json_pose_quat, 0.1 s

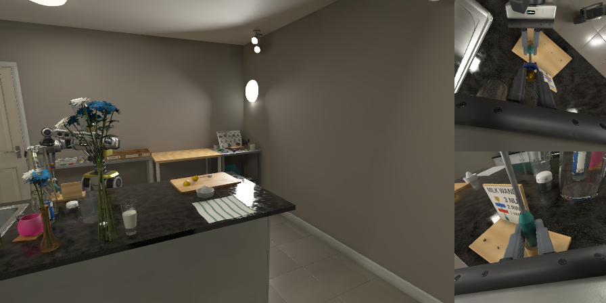R 554 103 72, 32 91 -24, 94 -33 0, 19. L 553 98 252, 0 0 -100, -85 53 0, 15. Base. Camera 1918 1492 608, -97 -15 -18, -15 99 -1
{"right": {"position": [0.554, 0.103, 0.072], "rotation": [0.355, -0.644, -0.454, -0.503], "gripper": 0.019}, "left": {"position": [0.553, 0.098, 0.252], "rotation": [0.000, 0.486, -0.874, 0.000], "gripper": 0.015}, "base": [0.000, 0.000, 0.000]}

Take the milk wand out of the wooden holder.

{"right": {"rotation": [0.356, -0.645, -0.454, -0.501], "gripper": 0.000}, "left": {"position": [0.553, 0.098, 0.251], "rotation": [0.000, 0.277, -0.961, 0.000], "gripper": 0.000}}
